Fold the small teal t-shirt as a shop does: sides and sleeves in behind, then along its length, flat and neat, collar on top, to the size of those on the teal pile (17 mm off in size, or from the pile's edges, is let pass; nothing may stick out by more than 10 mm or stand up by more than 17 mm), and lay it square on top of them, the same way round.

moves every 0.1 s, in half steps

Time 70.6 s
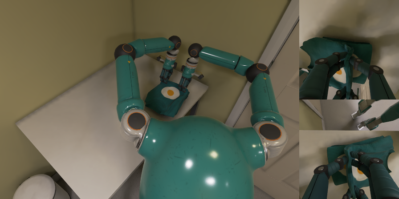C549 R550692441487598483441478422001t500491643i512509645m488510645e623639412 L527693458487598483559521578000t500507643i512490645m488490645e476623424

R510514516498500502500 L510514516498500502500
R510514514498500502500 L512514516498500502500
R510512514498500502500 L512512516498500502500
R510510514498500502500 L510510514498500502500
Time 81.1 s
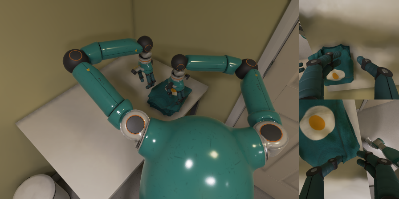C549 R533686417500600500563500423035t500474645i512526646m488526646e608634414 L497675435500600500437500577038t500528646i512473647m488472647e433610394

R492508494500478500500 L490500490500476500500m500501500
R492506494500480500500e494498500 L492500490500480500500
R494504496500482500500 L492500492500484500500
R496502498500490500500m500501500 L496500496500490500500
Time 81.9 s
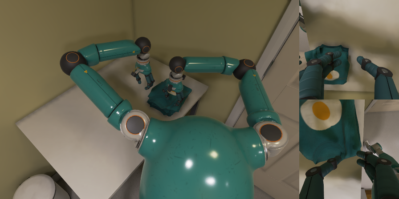C549 R532688415500600500577500436037t500473645i512526646m488526647e607635414 L494675432500600500423500564037t500528646i512473647m488473647e431611392

R520510496
R522512494t500497500i500502500m500502500
R518516494t500498500m500502500
R512518498i500501500
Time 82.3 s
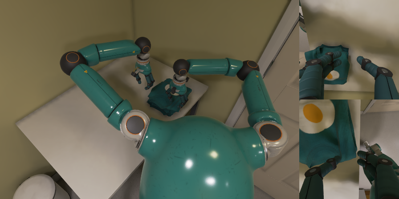C549 R536690414500600500577500436041t500470645i512528646m488528647e611636414 L494675432500600500423500564037t500528646i512473647m488473647e431611392

R506518498
R502518500
R500520500
R500520500
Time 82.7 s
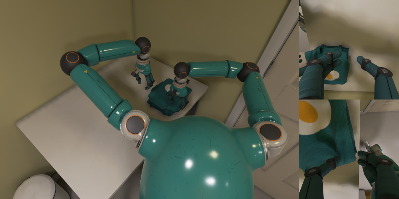C549 R537694414500600500577500436042t500470645i512529646m488529647e612639414 L494675432500600500423500564037t500528646i512473647m488473647e431611392

R500518500
R500514500
R500508500
hold
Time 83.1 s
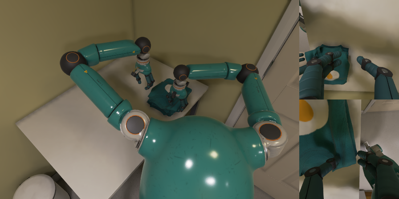C549 R537698414500600500577500436042t500470645i512529646m488529647e612641414 L494675432500600500423500564037t500528646i512473647m488473647e431611392

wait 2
Rt500504499i500497499m500497499
Rt500502500i500498500m500498500
Rt500505499i500497499m500496499
Rt500502501i500498501m500498501
Rt500503500i500498500m500498500
Rt500509498i500493499m500493499
Rt500502500i500499500m500499500
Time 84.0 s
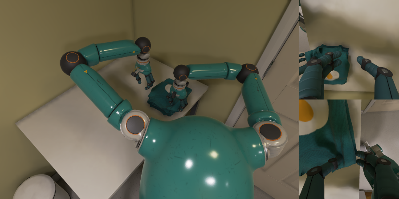C549 R537698414500600500577500436033t500475645i512525646m488525646e612641414 L494675432500600500423500564037t500528646i512473647m488473647e431611392

Rt500505499i500496499m500496499
Rt500505499i500495499m500495499
hold
Rt500505499
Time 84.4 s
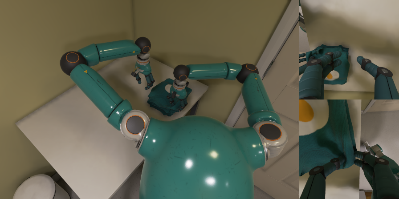C549 R537697414500600500577500436021t500482644i512520645m488520645e612641414 L494675432500600500423500564037t500528646i512473647m488473647e431611392

Rt500505499i500496500m500496500
Rt500506498i500495499m500494499
Rt500508497i500493498m500493498
Rt500512495i500489497m500489497
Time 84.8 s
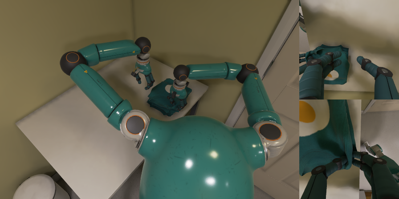C549 R537697414500600500577500436008t500489642i512514644m488513644e612641414 L494675432500600500423500564037t500528646i512473647m488473647e431611392

Rt500513495i500489497m500489497
Rt500513494i500488496m500488496
Rt500514493i500487495m500488495
Rt500515493m500487495
Ri500487495
hold
Rt500516492i500485494m500486494
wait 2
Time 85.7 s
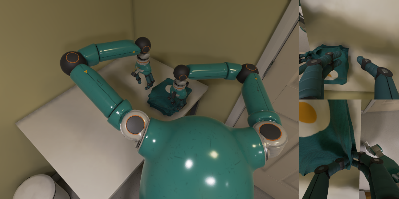C549 R537697414500600500577500436000t500493642i512510645m488509645e612641414 L494675432500600500423500564037t500528646i512473647m488473647e431611392

R500498500500502500500t500517491i500485493m500485493
R500494500500504500500 L500500498
R500490500500506500500
R500490500500506500500 L500500498
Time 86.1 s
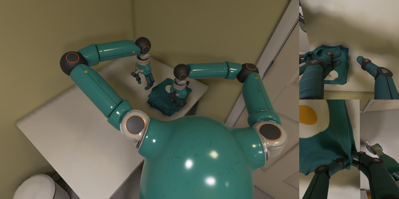C549 R537696414500600500575500434000t500493642i512510645m488510645e612640414 L494675432500600500423500564037t500528646i512473647m488473647e431611392

R500490502500506500500 L500500496
R502488502500508500500 L502500496
R502486502500508500500
R502486502500508500500 L502500496
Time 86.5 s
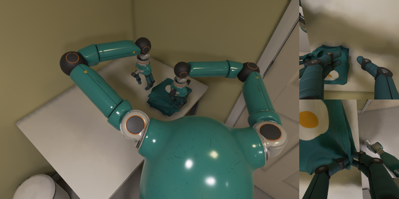C549 R537694414500600500572500430000t500493642i512510645m488510645e612639414 L494675431500600500423500564037t500528646i512473647m488473647e431611392

R502486502500508500500 L502500496
R502486504500508500500 L502500496
R502486504500510500500i500484493 L504500496
R502484504500510500500 L504500496
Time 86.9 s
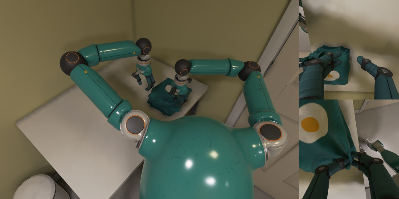C549 R537690415500600500566500425000t500493642i512510645m488510645e613637414 L495675430500600500423500564037t500528646i512473647m488473647e431611392

R502482506500510500500e500484498 L504500496
R502482506500510500500e502484498 L504500496
R504482506500510500500e502488498 L504500494
R504480506500512500500e500488498 L504500494
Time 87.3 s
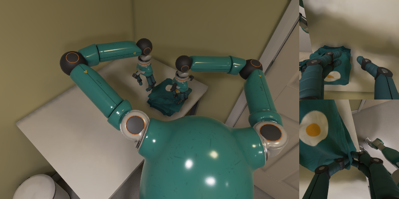C549 R538686416500600500560500420000t500493642i512510645m488509645e613634413 L496675429500600500423500564037t500528646i512473647m488473647e431611392

R504480506500516500500e500486498 L504500494
R506480508500520500500e504486498 L504502494502500502500e504494500
R508478510500524500500e506482496 L506500494
R508476512500526500500e506482496 L508500494502500502500
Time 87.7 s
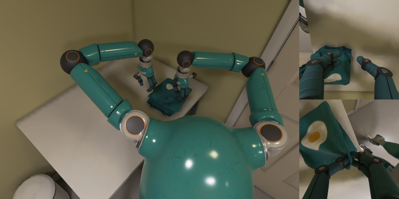C549 R539681418500600500546500411000t500493642i512510645m488509645e614631413 L497675428499600501423498564037t500528646i512473647m488473647e431609392

R510478514500528500500 L508504492
R510474516500528500500 L508502492502500502500
R512474516500528500500 L508502492
R512474516500528500500 L510502492502500502500
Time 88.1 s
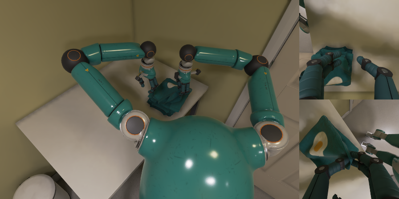C549 R542676422500600500526500403000t500493642i512509645m488509645e616628412 L499676426497600502423497564037t500528646i512473647m488473647e433609393

R514476518500528500500 L510502492502500504500
R514476520500528500500 L512502492502500504500
R514478520500528500500 L512502492502500502500
R514480520500528500500 L512502492502500502500
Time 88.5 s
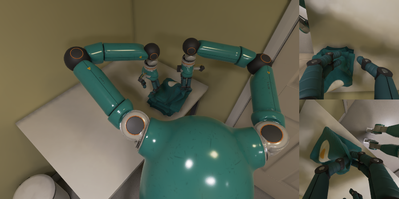C549 R545671426500600500505500400000t500493642i512509645m488509645e618625411 L501676424495600504423494564037t500528646i512473647m488473647e435607395

R514480520500530498500 L514504494502500502500e510504514
R516482520500534498500 L516504494502500502500e510506516
R516484520500536500500 L514504494502500502500
R516482520502536500500 L516502494502500502500
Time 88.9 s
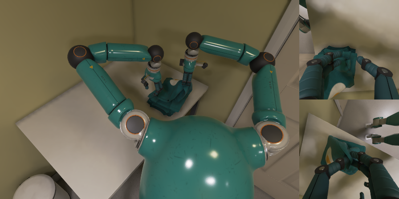C549 R548667430500600500479500402000t500493642i512509645m488509645e620622410 L505677423493600506423491563037t500528646i512473647m488473647e437607397

R518482522502536500500e510482492 L518504492502500502500
R518482522500536500500 L518504492502500502500
R516484522500536500500 L518504494502500502500
R516486522500536500500 L520504494502500502500
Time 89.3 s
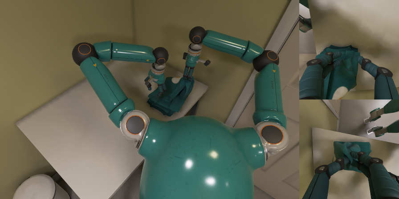C549 R552663435500600500453500412000t500493642i512509645m488509645e621619409 L509678421491599507423489563037t500528646i512473647m488473647e441606400

R518490522500534500500 L520504492502500502500
R518490522500534500500 L518504492502500502500
R516492522500534500500 L518504494502500502500
R516496520500532500500 L518504494502500502500
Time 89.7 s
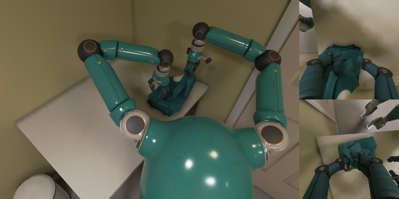C549 R556661440500600500432500427000t500493642i512509645m488509644e622619408 L513679420490599509424486563037t500528646i512473647m488473647e446605403

R516498520502532500500e506492496 L516504494502500502500
R516498520502532500500m500485494e506492496 L516504496502500502500
R514498518500532500500e502494498 L516502496502500502500
R514498518500530500500 L516504496502500502500
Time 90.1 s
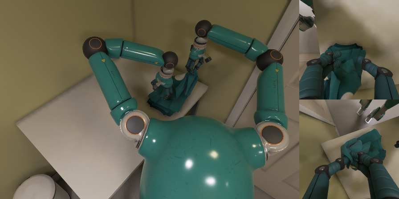C549 R559661444500600500418500443000t500493642i512509645m488508645e624617407 L516679419488599510424484563037t500528646i512473647m488473647e450603405

R514498518500528500500t500518490m500485493 L516504496502500502500
R514498518500528500500i500484493 L516502496
R514500516500528498500 L514502496500500502500
R512500516500526498500 L514504496502500502500
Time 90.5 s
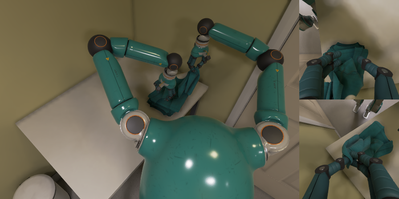C549 R562661448500600500407500463000t500493642i512509645m488508645e624617407 L519680418487598511424483563037t500528646i512473647m488473647e455602407

R512498514500524500500 L514504496502500502500
R512498514500524500500 L512502496
R512500514500524500500 L512502496500500502500
R510500512500522500500 L512502498
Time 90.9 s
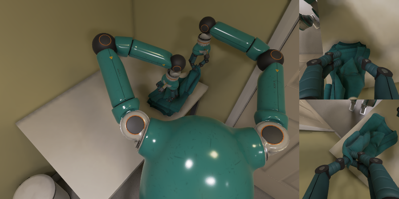C549 R565660451500600500402500482000t500493642i512509645m488508645e624617407 L522681417485598512425481563037t500528646i512473647m488473647e459602409

R510500512500520500500 L512502498502500502500
R508500512502520500500 L510502496
R508500510502518500500e500492498 L508502496
R508500510500516500500 L508502498
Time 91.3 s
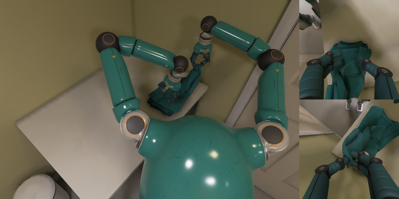C549 R567660454500600500400500497000t500494642i512509645m488508645e624617407 L525681416484598513425480562037t500528646i512473647m488473647e462601410

R504498506
hold
R500500500
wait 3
L512506498502500502500e522490502
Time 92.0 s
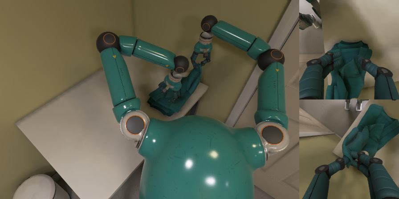C549 R567660454500600500400500499000t500494642i512509645m488508645e624617407 L525681416484598513425480562037t500528646i512473647m488473647e462601410

L526512496504500504500e542488508
L534516494504500506500e554494513
L536516494506500506500
L536520492506500506500
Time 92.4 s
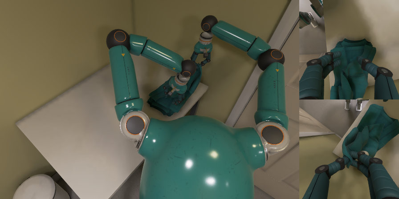C549 R568660454500600500400500499000t500494642i512509645m488508645e624617407 L530684415481597515425475562037t500528646i512473647m488473647e473599412

L538522492506500506500t500501500i500499500m500499500
L538524494506500506500
L536524494506500508500
L530526494506500508500
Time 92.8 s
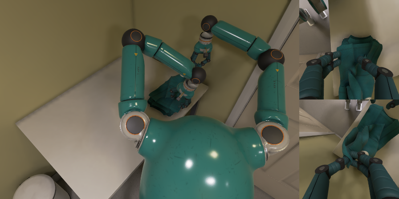C549 R567660454500600500400500499000t500494642i512509645m488508645e624617407 L539690414475595521427468560039t500529646i512473647m488473647e488601415

L526528494506500508500
L522528494506500508500
L518526496506500506500
L514524498506500504500
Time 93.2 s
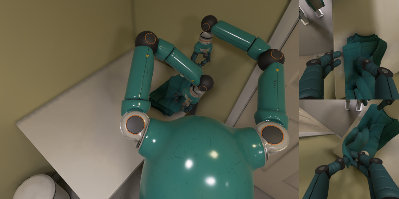C549 R568660454500600500400500499000t500494642i512509645m488508645e624617407 L544695413470592524429461559039t500529646i512473647m488473647e500603416

L508524498
L506522498
L506520498500500502500
L504518498
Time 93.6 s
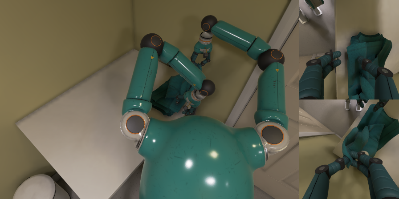C549 R567660454500600500400500499000t500494642i512509645m488508645e624617407 L546700412468591526430458558039t500529646i512473647m488473647e505606416

L502516498
L500508500
L498502500502500500500
hold
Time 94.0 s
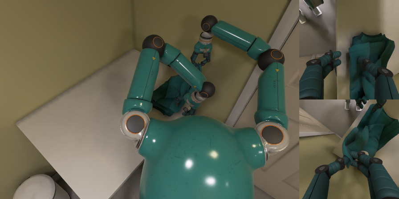C549 R567660454500600500400500499000t500494642i512509645m488508645e624617407 L546703412467591527430458558039t500529646i512473647m488473647e506607417

L500500500
hold
L500504500
L500508500
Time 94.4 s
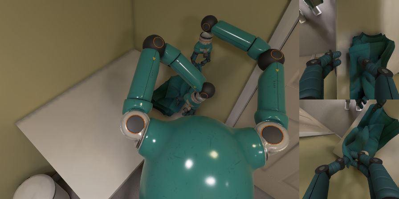C549 R567660454500600500400500499000t500494642i512509645m488508645e624617407 L546703412467591527430458557039t500529646i512473647m488473647e506608417

L500512498
L500514498
L500516498
L500516498
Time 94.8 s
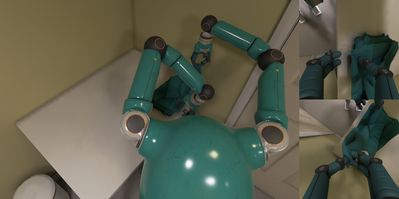C549 R568660454500600500400500499000t500494642i512509645m488508645e624617407 L546706412467590527430457557040t500530645i512473647m488473647e507609417

L502514498
L500516498
hold
Lt500496500
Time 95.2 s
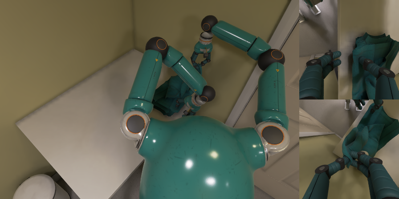C549 R568660454500600500400500499000t500494642i512509645m488508645e624617407 L546707411467590528430456557042t500532645i512473647m488473647e509610417

hold
Lt500495500
Lt500499500i500502500m500502500
L496512502t500496499i500504499m500503499
L494512502t500501500i500502500m500501500
Lt500497500i500502499m500502499
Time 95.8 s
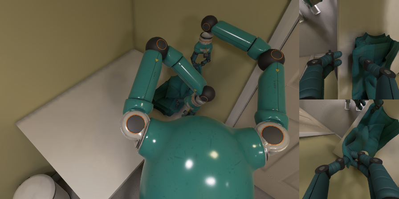C549 R568660454500600500400500499000t500494642i512509645m488508645e624617407 L546707411466590528431456557040t500532644i512475646m488474646e509610417

L494510502t500490499i500507499m500507499
L492510504496500498500t500502501i500504500m500504500
L492510504i500503501m500503501
L494510504i500503501m500503501
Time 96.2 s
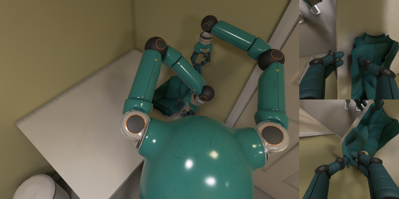C549 R568660454500600500400500499000t500494642i512509645m488508645e624617407 L546707412467590528431456557035t500531644i512479646m488478646e508610417

L492508504t500501501i500500501m500499500
L492508504t500493500i500506498m500505498
Lt500497502i500502500m500502500
Lt500494502i500501500
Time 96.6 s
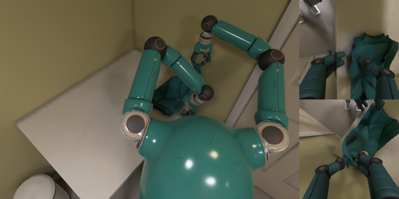C549 R568660454500600500400500499000t500494642i512509645m488508645e624617407 L545706412467590528431456557030t500529644i512482646m488481646e507610418

Lt500494499i500506498m500505499
Lt500502501i500499500m500500501
L496512502t500493498i500506498m500505498
Lt500483495i500511496m500511496
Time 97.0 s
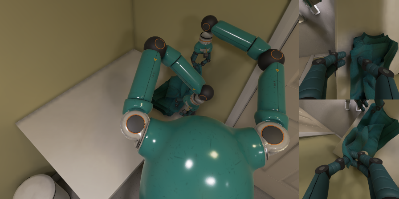C549 R568660454500600500400500499000t500494642i512509645m488508645e624617407 L545706412467590528431456557027t500528644i512485646m488483646e507610418

Lt500475492i500518493m500517493
Lt500501502i500497502m500498502
Lt500496501i500500501m500501501
Lt500491498i500506499m500505499
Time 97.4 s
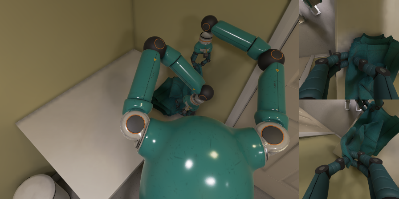C549 R568660454500600500400500499000t500494642i512509645m488508645e624617407 L545706412467590528430457557010t500518642i512491644m488490644e507610418

Lt500493499i500508498m500508498
Lt500496500i500505499m500504499
Lt500502503i500502500m500501501
Lt500505504i500501501m500500501
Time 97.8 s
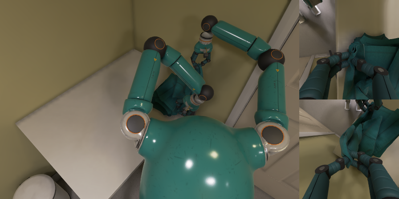C549 R568660454500600500400500499000t500494642i512509645m488508645e624617407 L545707412467590527430457557001t500512640i512494644m488494644e507610418

Lt500506504i500500501m500499501
Lm500500501
Lt500507504m500500501
Lm500500501
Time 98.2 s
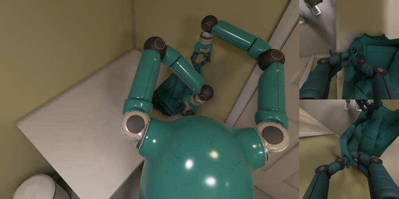C549 R568660454500600500400500499000t500494642i512509645m488508645e624617407 L545707412467590527430457558004t500513642i512493646m488493646e507610418

Li500500501
hold
hold
hold
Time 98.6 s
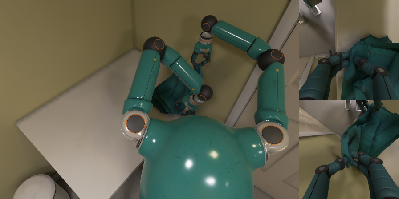C549 R567660454500600500400500499000t500494642i512509645m488508645e624617407 L545707412467590527430457558009t500518645i512493647m488493646e507611418

hold
hold
hold
hold
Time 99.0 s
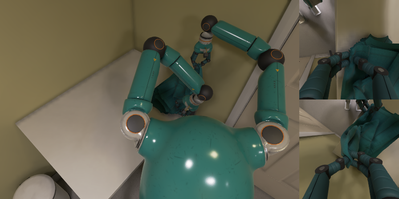C549 R568660454500600500400500499000t500494642i512509645m488508645e624617407 L545707412467591527430458558009t500518645i512493647m488493646e507611418

hold
L502496498e502492496
L502492498e502488494
L502492498
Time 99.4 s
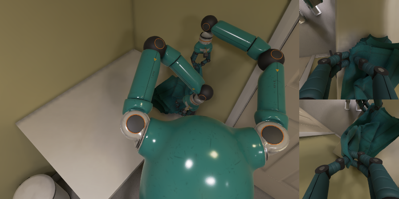C549 R567660454500600500400500499000t500494642i512509645m488508645e624617407 L545706412467591527430458558010t500520645i512493647m488493646e507609417

L500496500
hold
hold
hold
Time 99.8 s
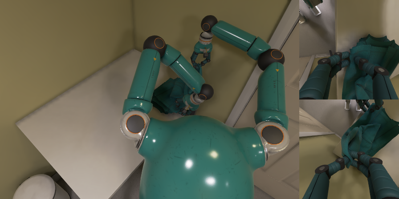C549 R567660454500600500400500499000t500494642i512509645m488508645e624617407 L545706412467591527430458558010t500520645i512493647m488493646e507609417

Lt500499500i500498500m500498500
Lt500496500i500504500m500503500
Li500505500m500504500
Lt500495500
Lt500495500i500505500m500504500
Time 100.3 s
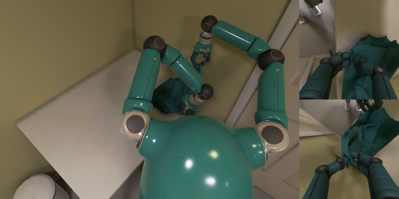C549 R567660454500600500400500499000t500494642i512509645m488508645e624617407 L545706412467591527430458558005t500517645i512496647m488495646e507609417

Lt500495500m500504500
Lt500495500m500504500
Lt500494500
Lt500494499
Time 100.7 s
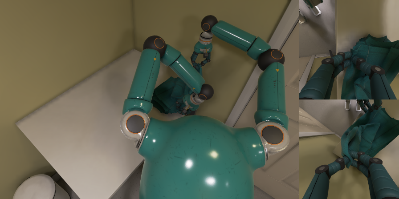C549 R567660454500600500400500499000t500494642i512509645m488508645e624617407 L545706412467591527430458558000t500514646i512498647m488498647e507609417

Lt500497499i500502499
Lt500488494i500510495m500510495
Lt500479489i500516491m500516491
Lt500473485i500521488m500521488
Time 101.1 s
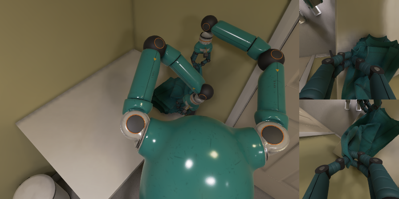C549 R568660454500600500400500499000t500494642i512509645m488508645e624617407 L545706412467591527430458558000t500512645i512499647m488499646e507609417

hold
L498500502t500475486
hold
hold
